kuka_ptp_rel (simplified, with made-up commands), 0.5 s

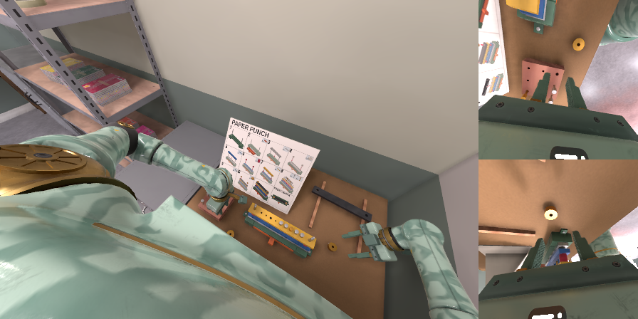R joints 27 22 -24 54 92 -109 -84, 399 -251 111, -25 43 -87, -87 -50 0, 55. L joints 45 53 -96 116 67 -80 7, 256 232 147, -1 0 -100, -100 -1 1, 32. Torso joints 619. Base. Camera 77 40 788, 53 33 -78, 53 -85 0

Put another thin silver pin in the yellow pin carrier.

R: PTP_REL {A1 0.06, A2 -0.02, A3 0.01, A4 -0.14, A5 -0.01, A6 0.02, A7 -0.09}
L: PTP_REL {A1 -4.81, A2 5.76, A3 -0.29, A4 -8.93, A5 -5.70, A6 15.23, A7 -13.94}
